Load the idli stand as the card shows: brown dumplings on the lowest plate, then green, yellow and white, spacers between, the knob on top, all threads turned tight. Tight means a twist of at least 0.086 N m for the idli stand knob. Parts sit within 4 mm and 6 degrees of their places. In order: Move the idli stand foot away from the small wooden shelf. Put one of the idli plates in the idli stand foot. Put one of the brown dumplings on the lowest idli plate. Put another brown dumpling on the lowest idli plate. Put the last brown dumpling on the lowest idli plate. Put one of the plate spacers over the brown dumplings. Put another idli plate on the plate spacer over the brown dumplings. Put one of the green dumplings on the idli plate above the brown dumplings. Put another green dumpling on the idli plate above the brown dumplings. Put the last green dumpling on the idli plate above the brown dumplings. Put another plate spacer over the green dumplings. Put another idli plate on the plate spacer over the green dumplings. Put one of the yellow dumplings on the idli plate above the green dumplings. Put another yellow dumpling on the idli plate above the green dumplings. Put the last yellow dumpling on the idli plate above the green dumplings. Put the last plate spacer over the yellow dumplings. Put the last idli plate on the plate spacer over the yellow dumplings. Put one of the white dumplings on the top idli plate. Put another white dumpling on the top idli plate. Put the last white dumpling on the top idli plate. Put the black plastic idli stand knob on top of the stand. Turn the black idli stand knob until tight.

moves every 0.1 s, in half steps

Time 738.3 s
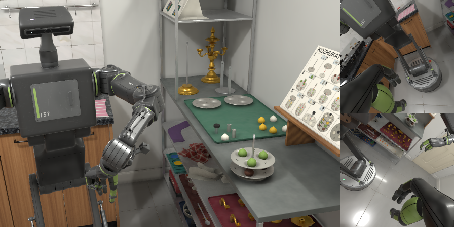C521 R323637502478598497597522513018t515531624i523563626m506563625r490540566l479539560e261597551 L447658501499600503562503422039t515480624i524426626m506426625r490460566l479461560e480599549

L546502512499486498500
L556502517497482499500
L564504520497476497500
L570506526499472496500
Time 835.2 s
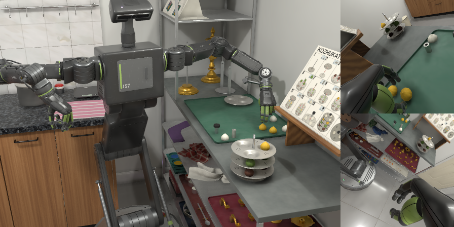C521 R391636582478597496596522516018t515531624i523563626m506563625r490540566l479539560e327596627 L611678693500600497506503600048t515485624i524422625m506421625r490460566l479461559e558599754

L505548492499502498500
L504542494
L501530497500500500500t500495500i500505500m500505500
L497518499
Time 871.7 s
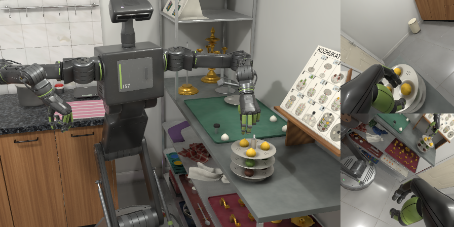C521 R391636581478597496596522516018t515531624i523563626m506563625r490540566l479539560e327596627 L570648603500600498497502600031t515476624i524430625m506430625r490460566l478461559e580606702

L511494601504518500500t500498500i499500500m500501500
L513510611504516500500t500496499i500501500m500502499r500500497l501499498
L515514610504512500500t500499500m500501500r499500500l501500500
L517516609503510503500t500496500i500502500m500502500r500500499l501500499
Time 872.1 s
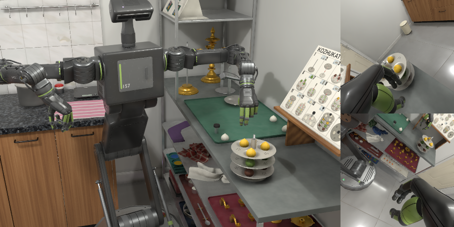C521 R391636582478597496596522516018t515531624i523563626m506563625r490540566l479539560e327596627 L572650623500600500507500600027t515473624i524431625m506432624r490460564l479461558e577603722

L518516609503508501500t500501500i500499500m500499500r500500502l500500501
L520518608503508501500t500496500i500502500m500502500r500500499l500500499e457480594
L520518608503506501500t500502500i500501500m500500501r500500501l500500501
L520518608503498501500
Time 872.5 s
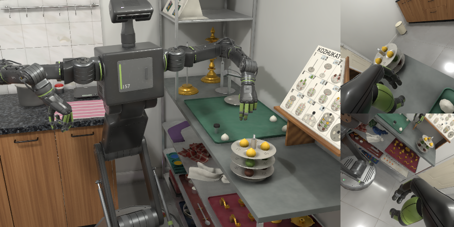C521 R391636582478597496596522516018t515531624i523563626m506563625r490540566l479539560e327597627 L577654649500600502512498599024t515472624i524433625m506433625r490460565l479461559e567598743

L520518606504490500500
L520520606507486502500
L521520605507486502500
L521518603504488500500e436492557
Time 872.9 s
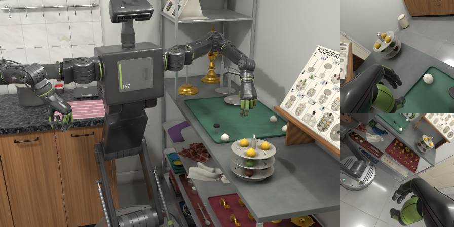C521 R391636582478597496596522516018t515531624i523563626m506563625r490540566l479539560e327597627 L582659672499600506503494600026t515474624i524433625m506433626r490460566l479461559e554593757

L521518605504488500500
L523520605504488500500
L523520605504488500500
L523520605504488500500
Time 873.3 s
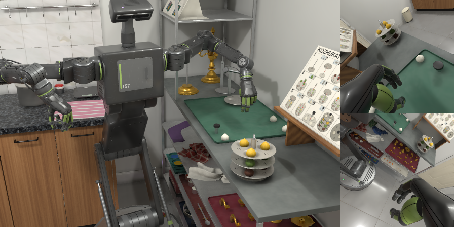C521 R391636582478597496596522516018t515531624i523563626m506563625r490540566l479539560e327596627 L586663695498600508494492599026t515474624i524433625m506433626r490460566l479461559e541593767

L523520605504488500500
L523520603504488500500
L523520603504490500500
L523520603504490500500
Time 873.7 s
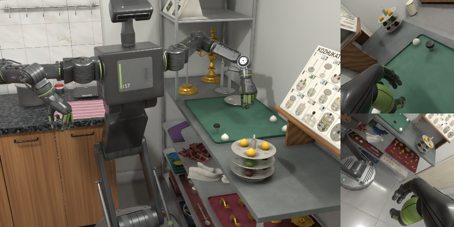C521 R391636582478597496596522516018t515531624i523563626m506563625r490540566l479539560e327596627 L592668718497599510486490598026t515474624i524433625m506433626r490460566l479461559e532594772

L523520605504490500500
L523522605504490500500
L523522603504490500500
L524520602504490500500
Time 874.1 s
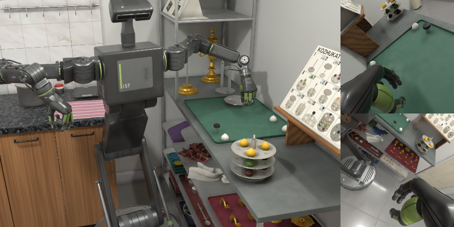C521 R391636582478597496596522516018t515531624i523563626m506563625r490540566l479539560e327596627 L596673741496599512478487597026t515474624i524433625m506433626r490460566l479461559e527599774

L524520602506490500500
L523520603506490500500
L523520603504492500500
L523518598504492500500
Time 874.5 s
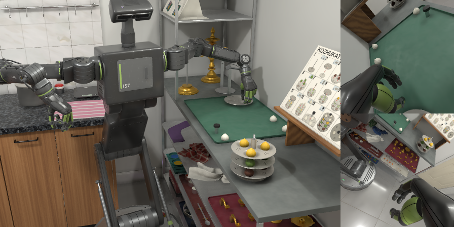C521 R391636582478597496596522516018t515531624i523563626m506563625r490540566l479539560e327596627 L601677764494599514472485595026t515474624i524433625m506433626r490460566l479461559e529604773

L522516590504492500500
L517512571504492500500
L509508546
L504504522
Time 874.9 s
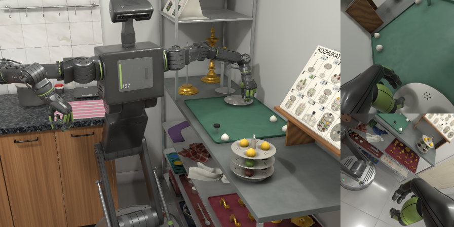C521 R391636582478597496596522516018t515531624i523563626m506563625r490540566l479539560e327596627 L604680778493599516468483593026t515474624i524433625m506433626r490460566l479461559e535609770

hold
hold
hold
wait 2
L500498496
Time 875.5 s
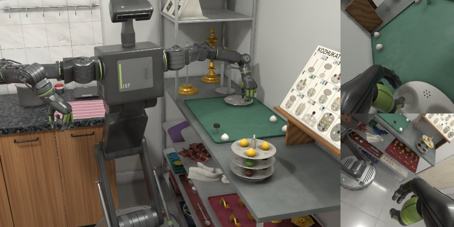C521 R391636582478597496596522516018t515531624i523563626m506563625r490540566l479539560e327596627 L604680778493598516468483593026t515474624i524433625m506433626r490460566l479461559e536609770

L502498495
hold
L500498496
hold
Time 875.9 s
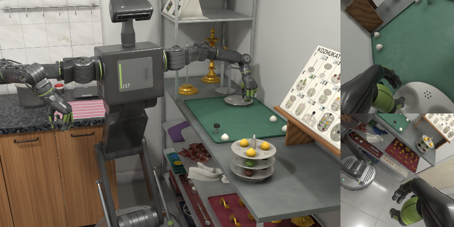C521 R391636582478597496596522516018t515531624i523563626m506563625r490540566l479539560e327596627 L605680777493598516468483593026t515474624i524433625m506433626r490460566l479461559e536609770

hold
L499500498
L500504496502498499500
L502508493501498497500
L502508493
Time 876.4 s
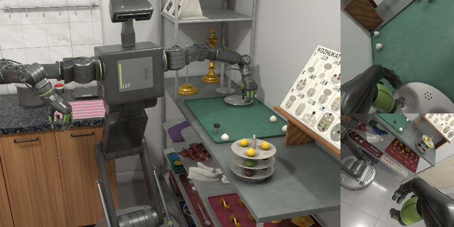C521 R391636582478597496596522516018t515531624i523563626m506563625r490540566l479539560e327596627 L605682777494598517467482593026t515474624i524433625m506433626r490460566l479461559e535609770

L502508495
L504508494
L502508495
L500508496
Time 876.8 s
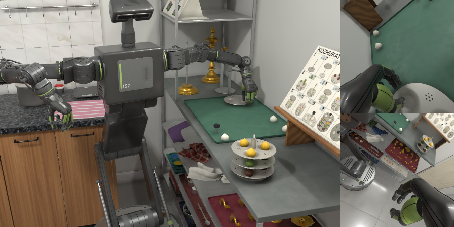C521 R391636582478597496596522516018t515531624i523563626m506563625r490540566l479539560e327596627 L605684776494598517467483593026t515474624i524433625m506433626r490460566l479461559e536611770

L499510498
L499508498
L499508498
L499508498
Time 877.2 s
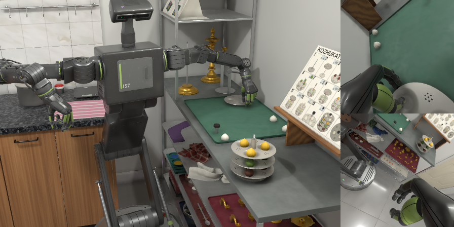C521 R391636582478597496596522516018t515531624i523563626m506563625r490540566l479539560e327596627 L605686776494598517467483593026t515474624i524433625m506433626r490460566l479461559e536612769

L499508498
L499506498
L499506498
L499506498
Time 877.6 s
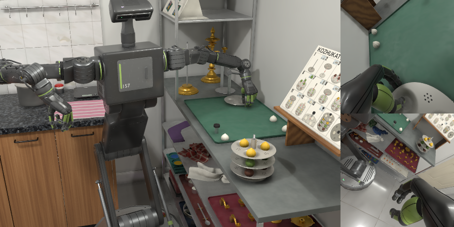C521 R391636582478597496596522516018t515531624i523563626m506563625r490540566l479539560e327596627 L605688776495599516467483593025t515474624i523434625m506434625r490460566l479461559e537614769

L499498498
Li500499501m501499500
hold
hold
L500498500
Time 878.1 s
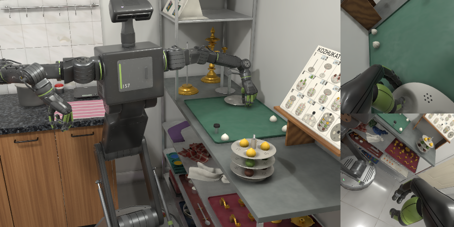C521 R391636582478597496596522516018t515531624i523563626m506563625r490540566l479539560e327596627 L605687776494598516467483593026t515474624i523433625m507433625r490460566l479461559e537613769

hold
L500498500
L499498503505500502500
L496496506512498504500
L497494503523500508500i501500500
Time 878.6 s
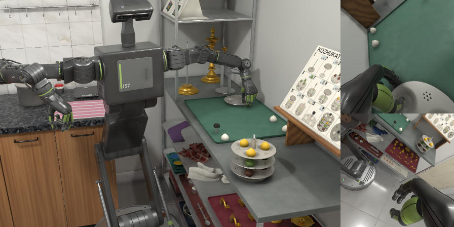C521 R391636582478597496596522516018t515531624i523563626m506563625r490540566l479539560e327596627 L605687777493598520466479592026t515474624i523432626m507433625r490460566l479461559e536612769

L499492498530500512500
L502492493535500514500m499500500
L503492492537500513500
L503492492539500513500
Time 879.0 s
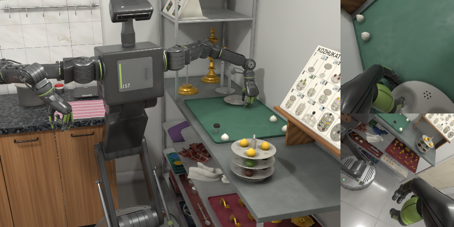C521 R391636582478597496596522516018t515531624i523563626m506563625r490540566l479539560e327596627 L605686778484589544470454583027t515474624i524432626m506432625r490460566l479461559e540603768

L503490490537500513500i499501499
L503488490537500513500
L503486490537500513500
L502486493537500513500
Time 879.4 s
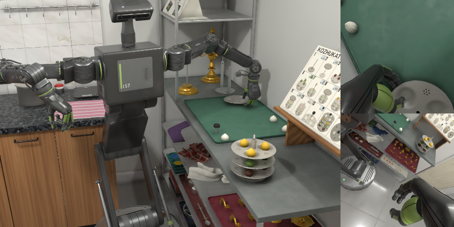C521 R391636582478597496596522516018t515531624i523563626m506563625r490540566l479539560e327596627 L605683777476571566475430567027t515474624i524432625m506432625r490460566l479461559e549595762

L502488493537500513500
L500488496538500515500
L499490498533500513500i500501500
L499492503520500507500
